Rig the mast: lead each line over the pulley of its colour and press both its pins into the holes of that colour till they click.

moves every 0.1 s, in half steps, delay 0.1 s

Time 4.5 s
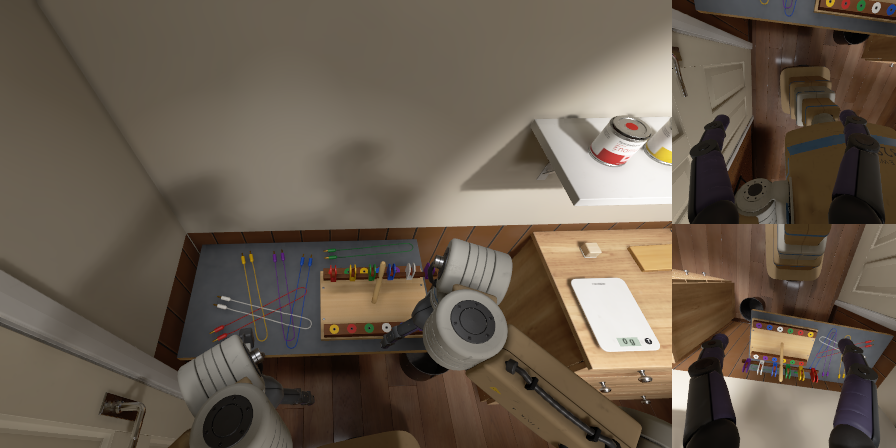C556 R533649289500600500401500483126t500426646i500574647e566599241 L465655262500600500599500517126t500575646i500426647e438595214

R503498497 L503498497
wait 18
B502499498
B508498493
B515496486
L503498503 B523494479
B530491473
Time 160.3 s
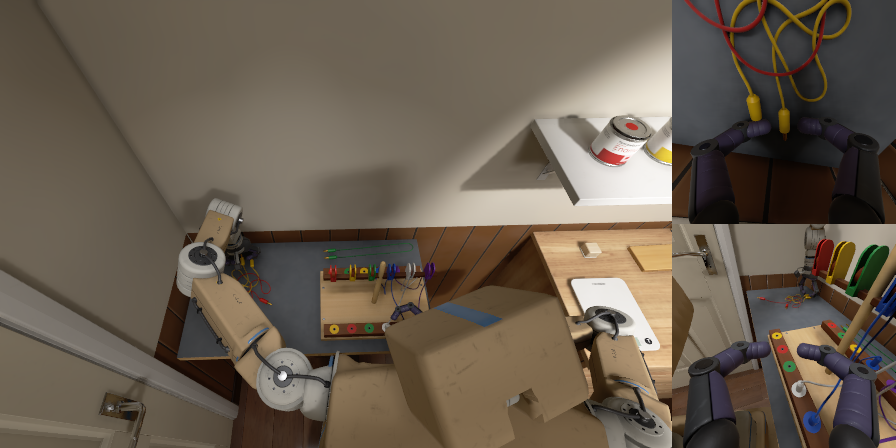C556 R528716316409530528530500596027t500478630i500521631e649696304 L418754380497600509405500469027t500522630i500479630e421662324

L514494460
L507492481
L500492504
L496496520
L493502523t500495500i500505500
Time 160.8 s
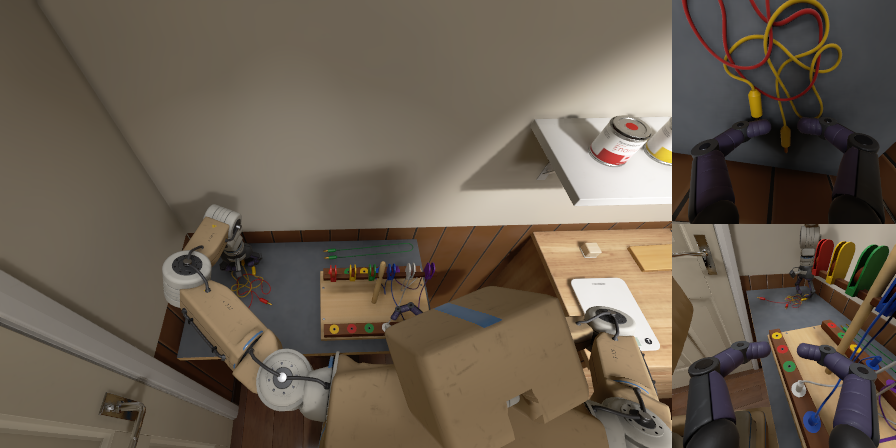C556 R528716316409530528530500596027t500478630i500521631e650696304 L419754378497600508405500469027t500522630i500479630e419662323

L496506516
L498508506i500505500
L500506500t500497500i500505500
Li500505500
Lt500498500
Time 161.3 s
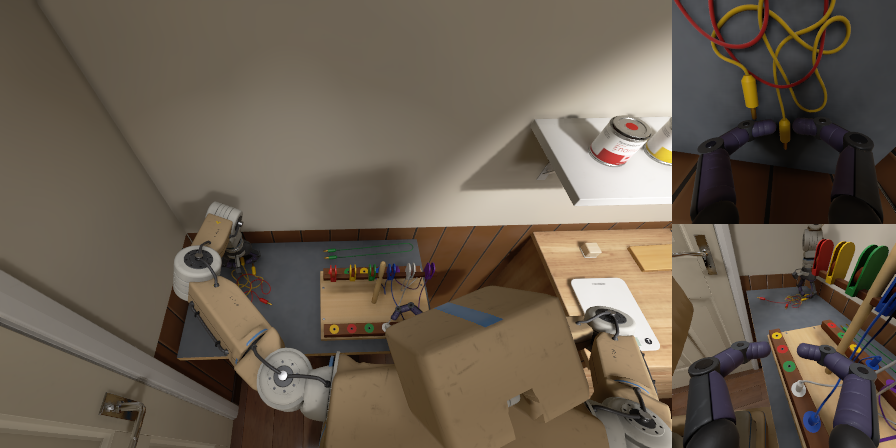C556 R528716316409530528530500596027t500478630i500521631e649696304 L418755381497600508405500469014t500516630i500486630e422663325

R501498498 Lt500497500i500504500
Lt500497501i500504501
Lt500497501i500504501
Lt500498499i500505498
Lt500491494i500515490
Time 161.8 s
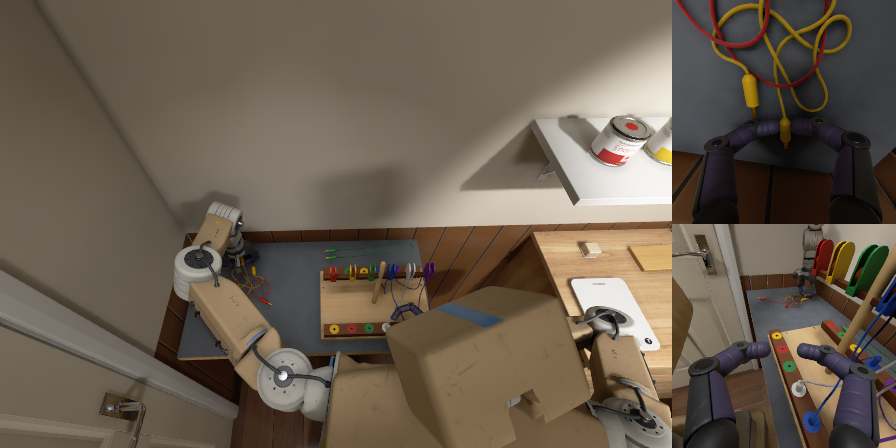C556 R528716316409530528530500596027t500478630i500521631e649696304 L418755381497600508405500469008t500514630i500489631e422663325

Lt500485489i500524481
Lt500484488i500525480
Lt500483489i500526481
hold
hold
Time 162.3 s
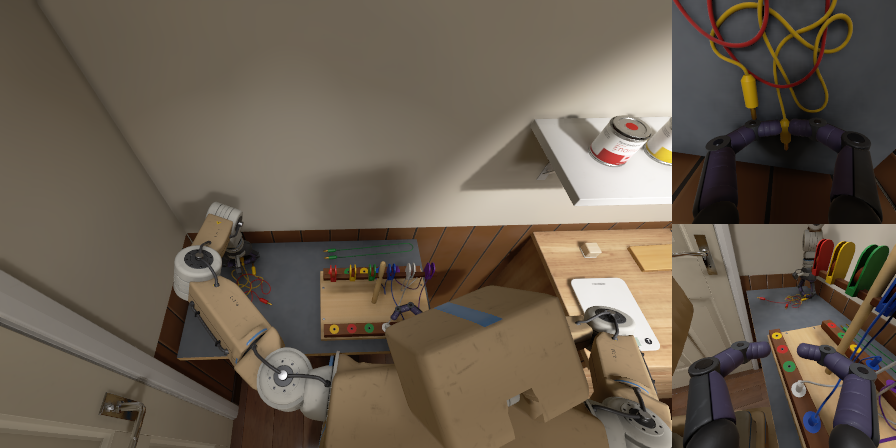C556 R528716316409530528530500596027t500478630i500521631e649696304 L418756381497600508405500469004t500512628i500491629e422663325

L501488496
L501478496
L503460497
L504444495503498497500
L506420490510494487500
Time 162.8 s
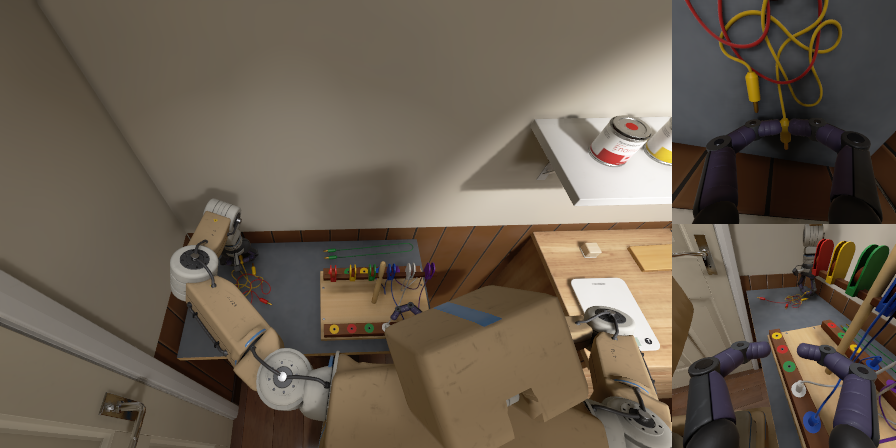C556 R528716316409529528529500596027t500478630i500521631e649696304 L418747380499599510405502468004t500512628i500491629e420660323

L508404480517488474500
L514384471526484461500
L518372464536482452500
L521368457544480444500
L524370451547482441500
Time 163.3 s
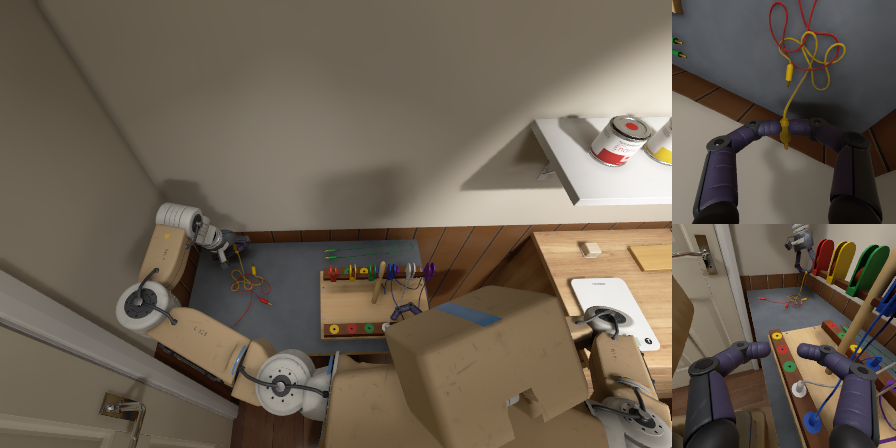C556 R528716316409530528529500596027t500478630i500521631e649696304 L422720374527589536417541462004t500512628i500491629e404660295

L528370446552484439500e474572354
L531372448553488443500i500526479e495582371
L536366447553494454500e508574392
L537358446548502472500e515552420
L535354443542506491500e510522448
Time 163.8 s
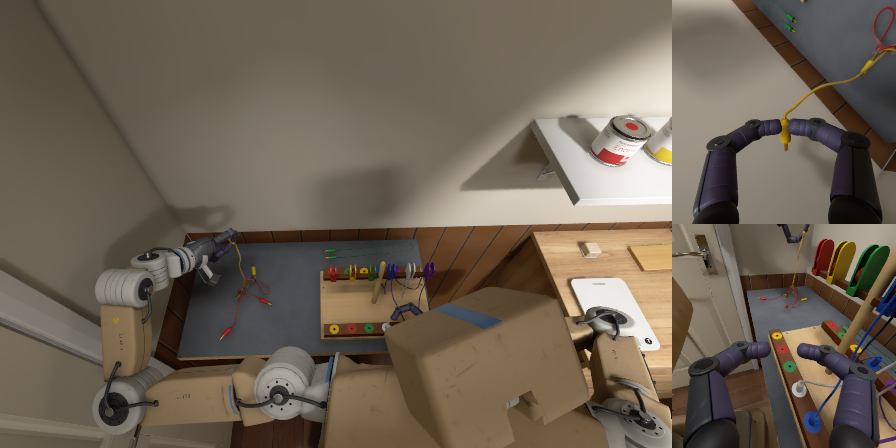C556 R528716316409530528529500596027t500478630i500521631e650696304 L430685362552547571446582485004t500512628i500491630e402677265

L537354446537510504500e504498474
L534356451536510506500e500486485
L530358458537510504500e499484491
L525358465538510496500
L520356471539510488500
